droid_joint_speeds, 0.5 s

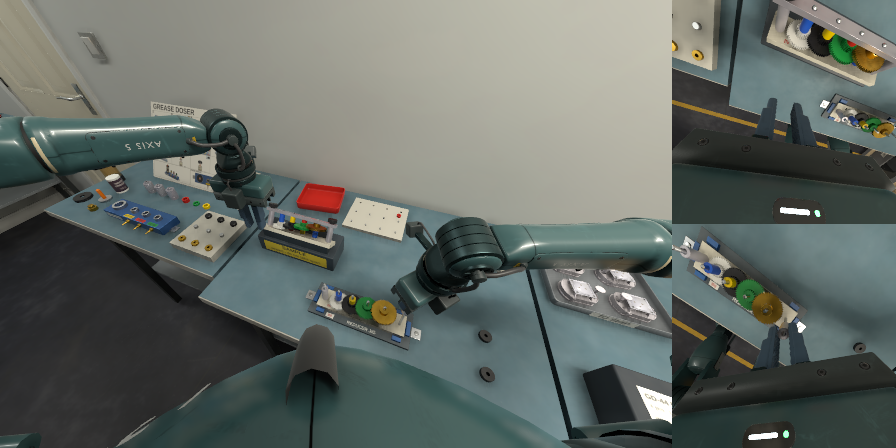R joints 77 57 -91 142 -113 83 -118, 309 -165 122, 16 7 -98, 41 -91 0, 14. L joints 102 34 -106 92 -81 81 -142, 496 154 182, 0 0 -100, -30 -95 0, 21. Torso joints 430. Base. Camera 110 -5 542, 71 -5 -70, -7 -100 0

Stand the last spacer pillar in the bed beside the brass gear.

[0.01, 0.03, -0.03, 0.00, 0.00, -0.07, -0.28, 1.00, 0.00, 0.00, 0.00, 0.01, 0.00, 0.00, 0.00, 0.81, 0.001, 0.000, 0.000, 0.000]
